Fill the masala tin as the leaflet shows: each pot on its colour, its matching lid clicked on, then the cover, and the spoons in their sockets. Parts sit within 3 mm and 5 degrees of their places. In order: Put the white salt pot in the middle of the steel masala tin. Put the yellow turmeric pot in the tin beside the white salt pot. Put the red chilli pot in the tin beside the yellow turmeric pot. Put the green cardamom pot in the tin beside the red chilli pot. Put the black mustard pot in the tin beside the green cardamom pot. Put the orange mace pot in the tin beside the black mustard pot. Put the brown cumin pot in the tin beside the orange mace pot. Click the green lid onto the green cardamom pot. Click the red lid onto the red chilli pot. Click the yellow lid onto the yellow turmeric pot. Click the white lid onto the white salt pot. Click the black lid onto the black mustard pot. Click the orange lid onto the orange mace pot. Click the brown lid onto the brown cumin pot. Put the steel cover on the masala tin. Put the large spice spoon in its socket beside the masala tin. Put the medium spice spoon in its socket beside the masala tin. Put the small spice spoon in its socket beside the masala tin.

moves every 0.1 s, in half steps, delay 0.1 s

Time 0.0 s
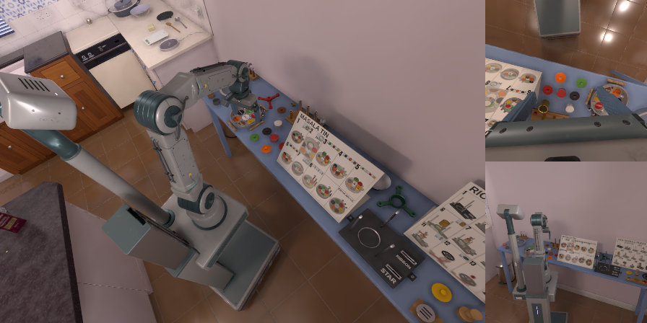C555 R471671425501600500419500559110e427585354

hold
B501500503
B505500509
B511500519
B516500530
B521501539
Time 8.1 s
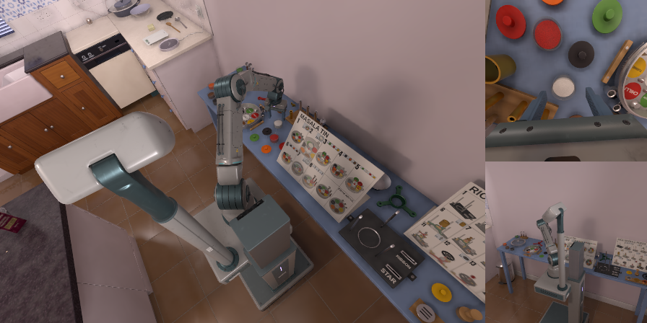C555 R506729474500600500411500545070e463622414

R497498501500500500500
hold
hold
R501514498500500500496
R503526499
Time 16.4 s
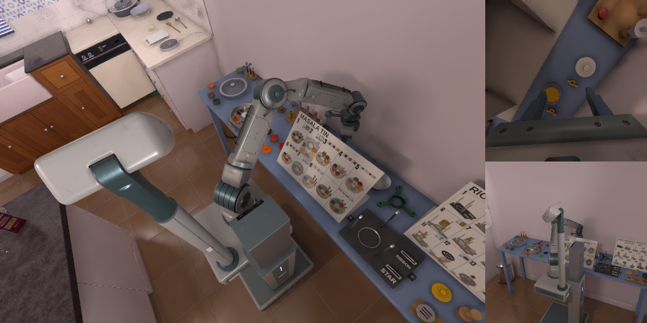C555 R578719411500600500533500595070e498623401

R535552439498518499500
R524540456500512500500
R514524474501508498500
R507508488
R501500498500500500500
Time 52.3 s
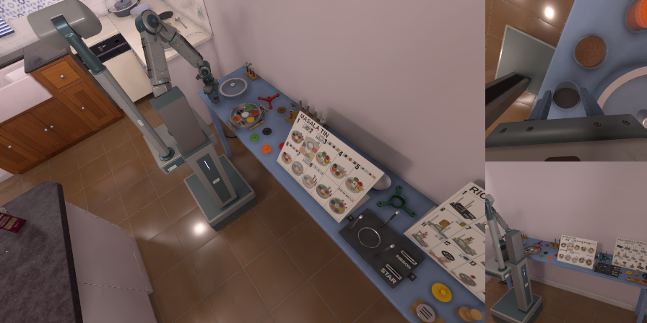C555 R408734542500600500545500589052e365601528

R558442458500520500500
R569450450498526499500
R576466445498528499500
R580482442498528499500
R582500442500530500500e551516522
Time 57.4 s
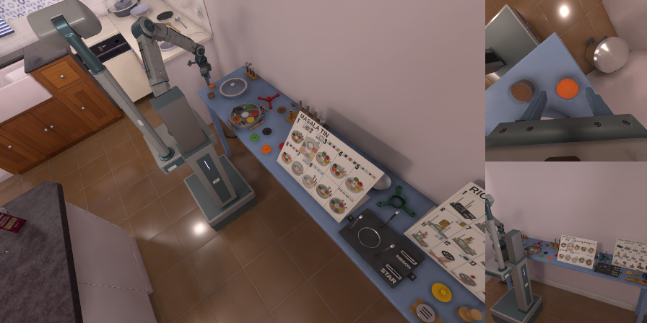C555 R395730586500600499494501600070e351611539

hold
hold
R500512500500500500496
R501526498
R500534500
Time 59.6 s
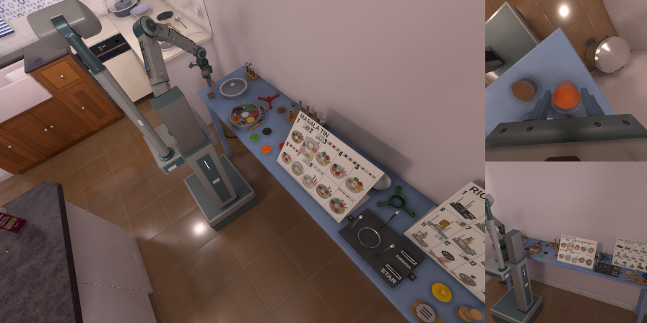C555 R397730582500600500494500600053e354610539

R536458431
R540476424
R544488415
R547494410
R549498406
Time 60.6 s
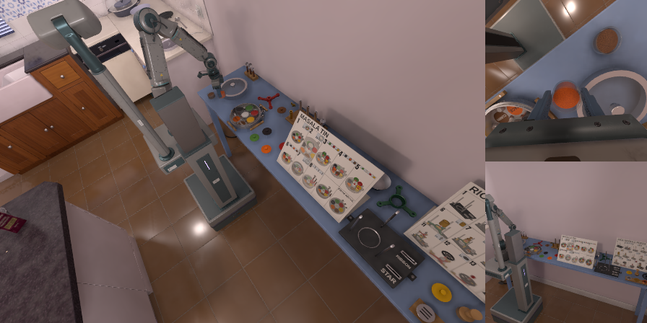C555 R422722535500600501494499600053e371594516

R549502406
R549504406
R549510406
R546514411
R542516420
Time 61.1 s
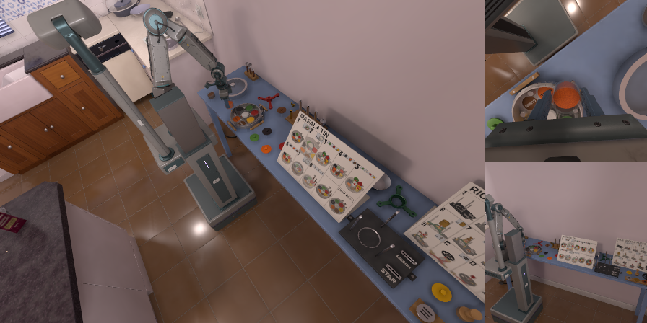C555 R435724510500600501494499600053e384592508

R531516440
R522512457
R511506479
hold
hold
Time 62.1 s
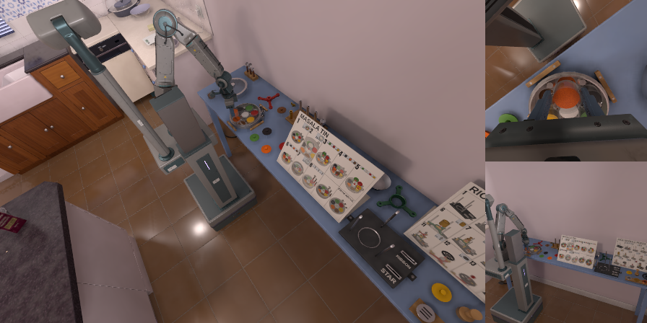C555 R441729498500600500493500600053e395595507

R501536498
R498530499
R498526499
R500516500
hold
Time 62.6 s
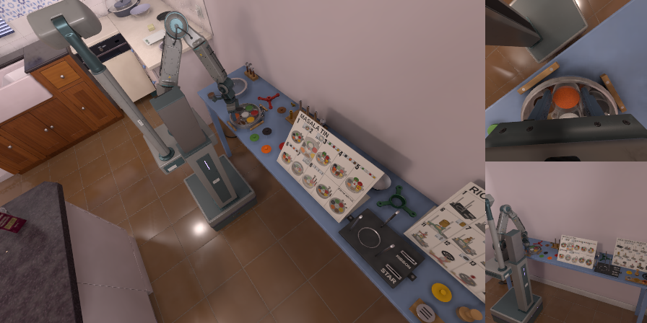C555 R441738498500600500494500600053e404600509

hold
R500502500499500502510
R500502500500500500505
hold
hold
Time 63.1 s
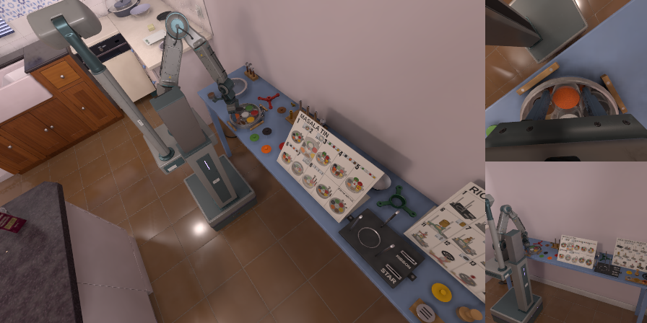C555 R441738498500600500494500600058e405600509

R500494500
R500474500
R498454504
R491454513500496500500
R483466525500490500512
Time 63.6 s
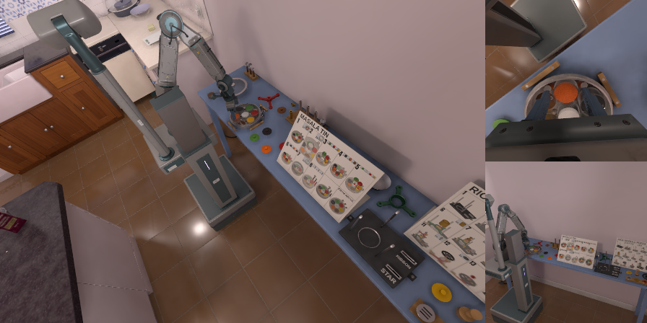C555 R441732498501600500493500600058e400598508

R466478548499480502500
R448488570500472500500
R439494583500466500500
R438498585500464500500
R437500587500464500500
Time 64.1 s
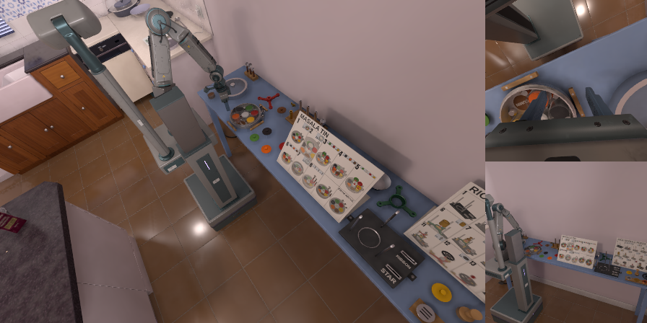C555 R429727515500600500470500595070e386593509

R434500587500464500500
R436498588500464500500
R437500587502464501500
R437502587501464503500
R437504587499464502500
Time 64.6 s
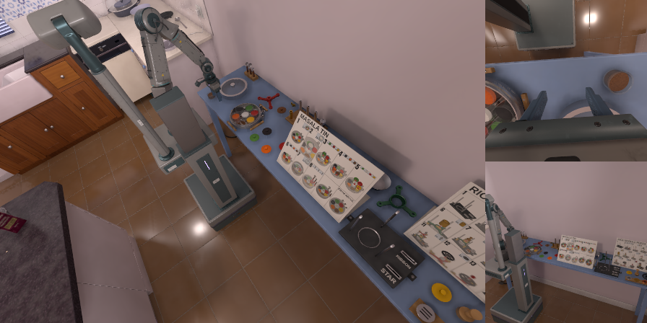C555 R412728538500600500440500580070e374593514

R440506584500466500500
R446508573502470501500
R457508556502476501500
R471506539502484501500
R484502521500492500500
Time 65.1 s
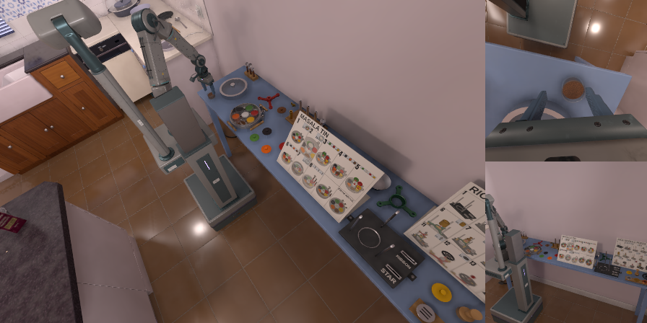C555 R398729557500600500421500561070e366597522

R496500507
hold
hold
hold
R500514500500500500496
R500528500
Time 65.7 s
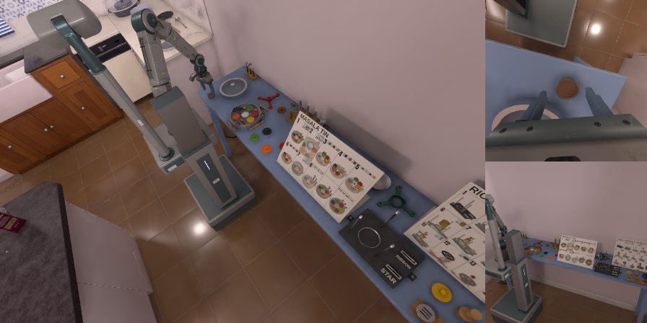C555 R397729559500600500420500559070e365597523

R499534502
R499532502
R500528500
R500524500
R500514500
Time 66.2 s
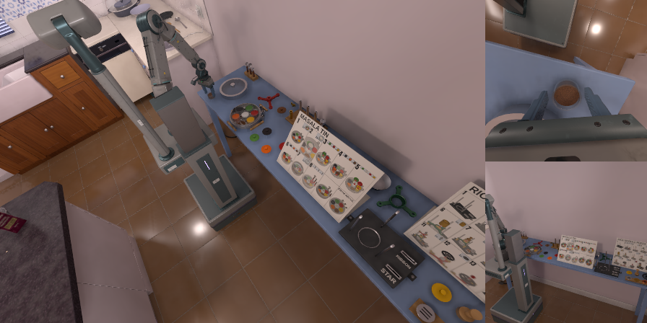C555 R397737559500600500420500559066e368602529

hold
hold
R500498500500500500476
hold
R500500500
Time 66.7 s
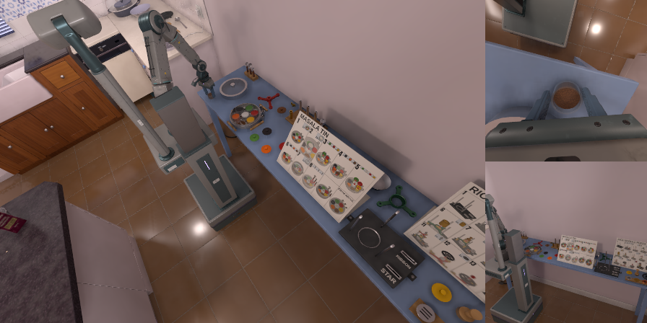C555 R397739559500600500420500559052e369603530

hold
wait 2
R501480498
R505456494
R517436477502498501500
R529428457500496500500
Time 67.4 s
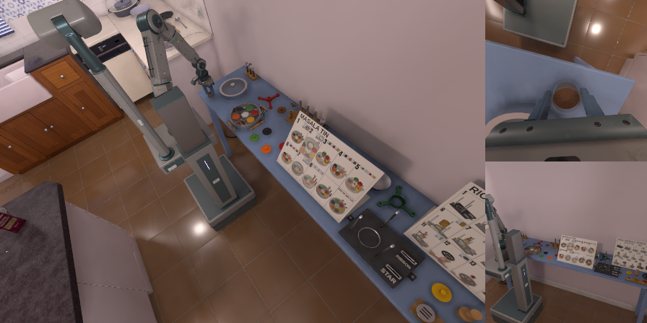C555 R397735559500600500420500559052e367600527

R546436438500496500500
R554450422500496500500
R562468415500494500500
R564482412498494499500
R565492410498494499500
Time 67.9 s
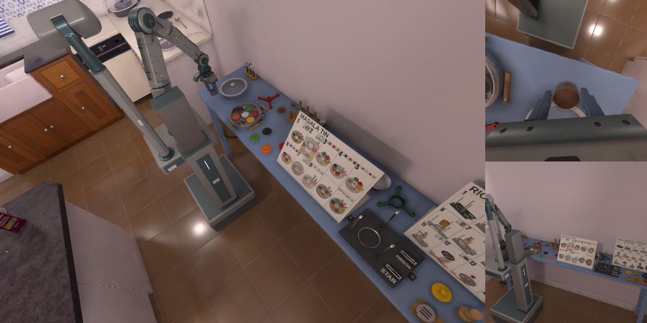C555 R410720542500600501417499556052e371590507

R565498410498494499500
R566500408500494500500
R566500408500494500500
R565500410498494499500
R565502410498494499500
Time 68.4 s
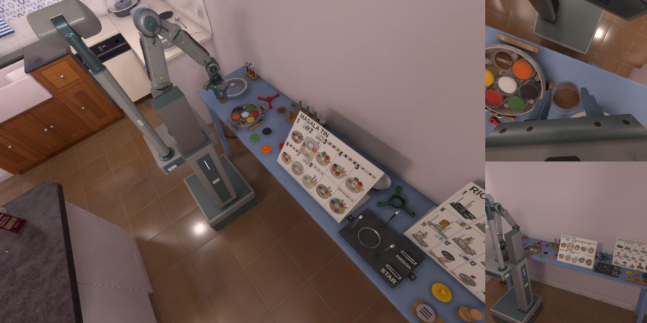C555 R427719517500600501414499551052e380588499

R566510413498494499500
R566516413500494500500
R561524417e563522504
R553530424498496499500
R541528443499496497500
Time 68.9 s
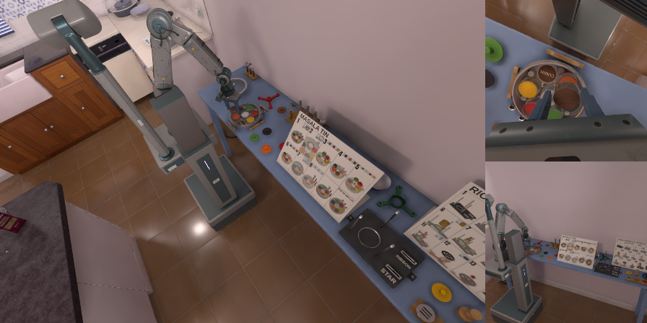C555 R444722493499600501412499547052e394592497

R528520460
R513510480500498500500
hold
hold
hold
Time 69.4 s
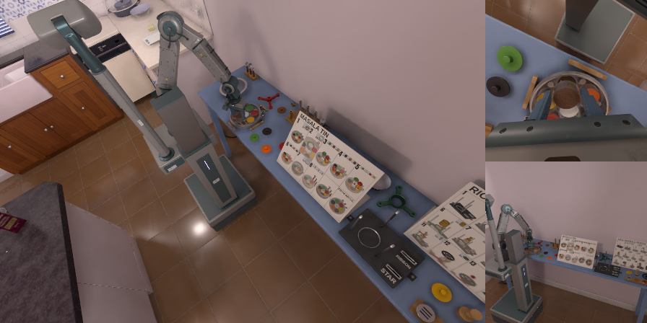C555 R451727484500600500410500544052e403595496

R499518502
R499534502
R499540502
R500536500
R498532499
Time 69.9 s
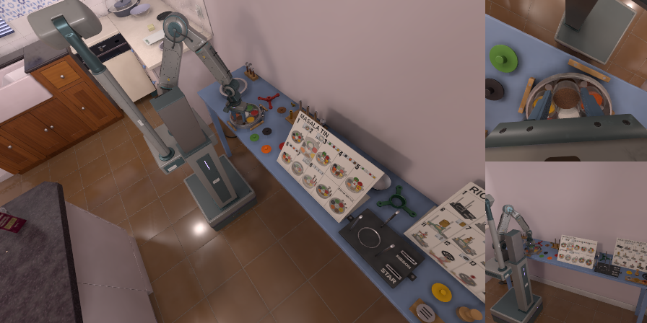C555 R451733484500600500410500544052e408598497

R498526499
R498514499
R500504500
hold
hold
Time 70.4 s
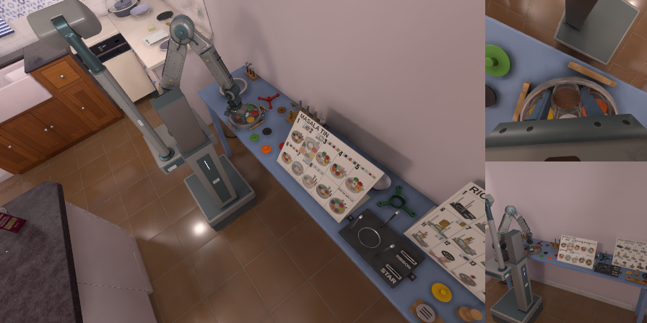C555 R450738484500600500410500544052e413601497

R500502500500500500510
R500502500500500500505
hold
hold
R500486500
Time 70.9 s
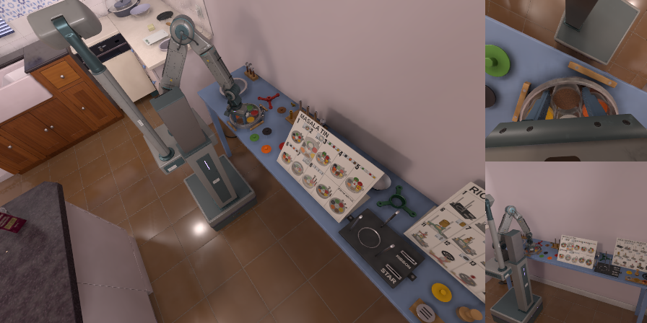C555 R450738484500600500410500545057e413601497

R502462501
R505450496500504500500
R509456487500510500500
R519472472500518500477
R528486458500528500500
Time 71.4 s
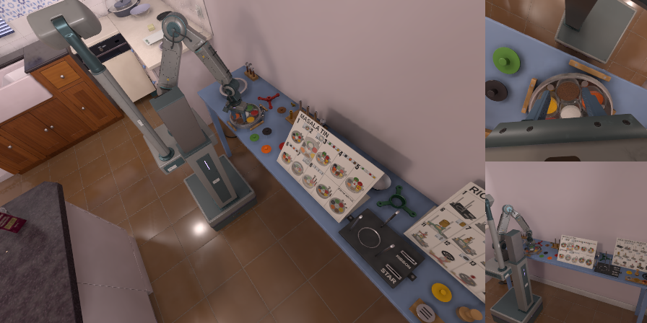C555 R451730483500600500412500548057e406597496

R536496449500536500500
R537502447500538500500
R537506447500536500500
R536510449500536500500
R537514447500536500500
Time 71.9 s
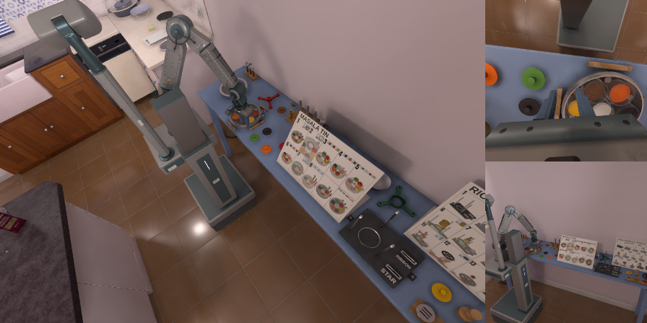C555 R460728470500600500431500572034e413600494

R537518447500536500500
R534518452500534500500
R528514460498528499500e536528501
R518510473498520499500
R508504489
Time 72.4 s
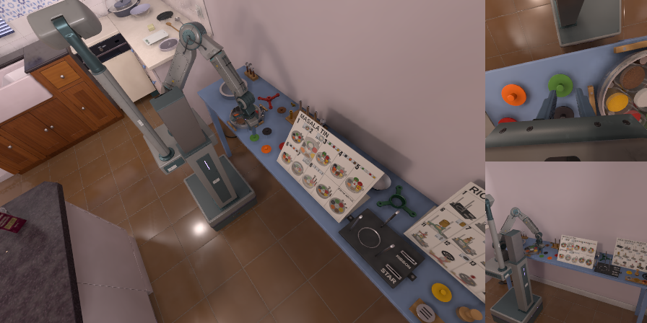C555 R469732457500600500457500590034e424607492

hold
hold
hold
R500518500500500500496
R498536499
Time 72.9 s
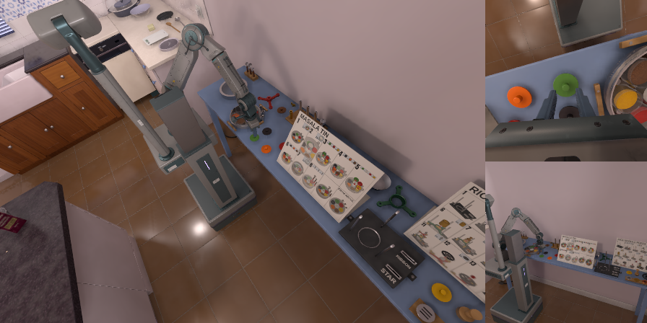C555 R470733455500600500460500592034e425608493

R498540499
R498532499
R500518500
hold
hold
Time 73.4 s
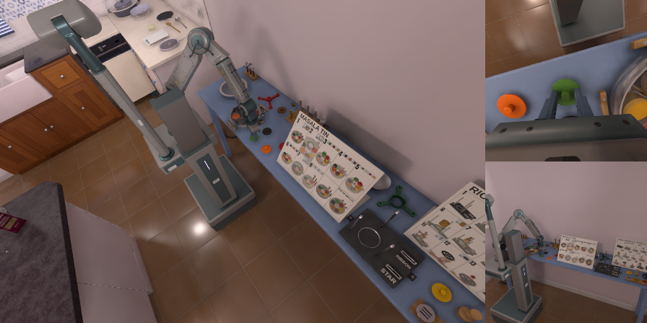C555 R470741455500600500460500592030e430613491

R500498500500500500477
hold
hold
hold
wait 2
R498480504
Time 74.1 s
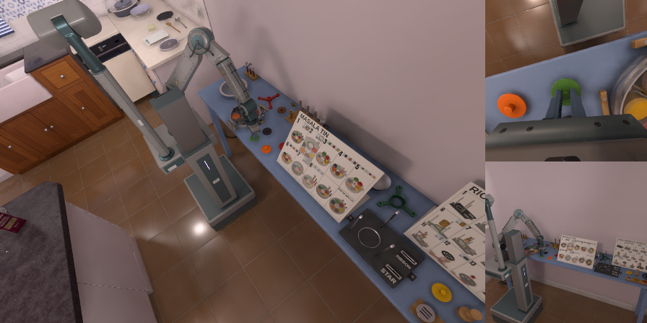C555 R470741455500600500460500592014e431613491

R498458512500502500500
R496440534500506500500
R494434558500510500500
R491442579500512500500
R489456589500514500500
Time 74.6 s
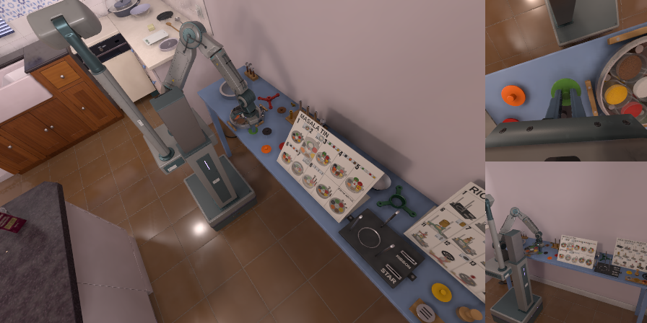C555 R470730462500600500464500593014e421606497

R489474598500518500500
R489490607500520500500
R489500612502520501500
R487506611502518501500
R488510604500518500500e470516561
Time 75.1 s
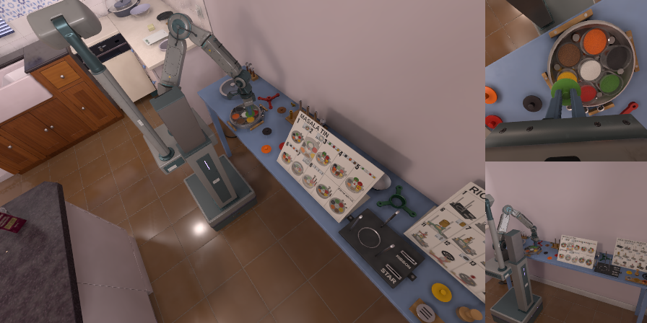C555 R467723489500600500480500598014e408603511

R491512595500516500500e474520559
R494510576500512500500e481516540
R494508551502510501500e487510525
R496504525e494506512
R500502509e498502504
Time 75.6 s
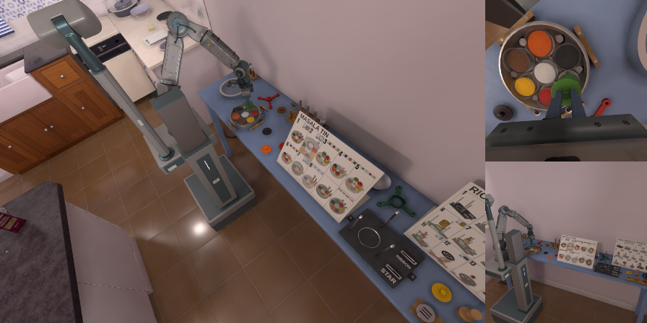C555 R464726511500600500493500600014e402607523

Re501500498
hold
R500502500
R499516497
R500530496
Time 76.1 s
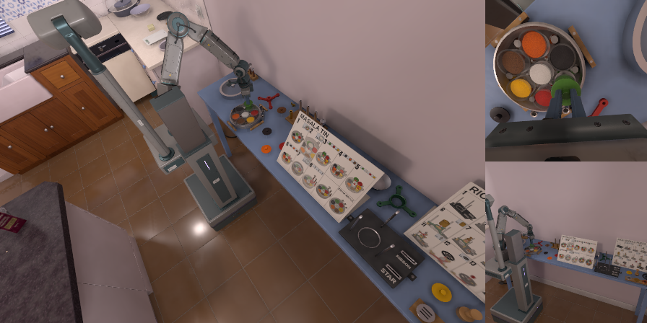C555 R464726513500600500494500600014e402607524

R500534496
R501532498
R500530500
R499530502
R499530502
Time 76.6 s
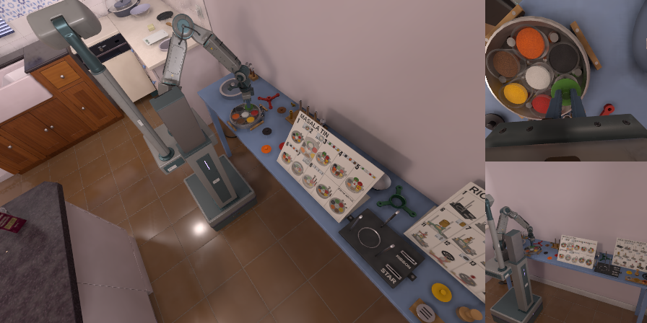C555 R465733512500600501494499600014e406610525

hold
hold
R497514501
R497502501
R497500501
